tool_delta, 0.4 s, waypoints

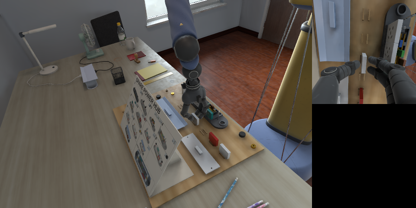R 107 644 636, 6 100 3, 91 -7 41, 20, tips 0 -22 177, 15 21 178, -15 20 178. Camera 707, -9 65 76, 99 13 0

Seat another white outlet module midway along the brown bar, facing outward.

R500501500500500500497t500502500i500497500m500497500
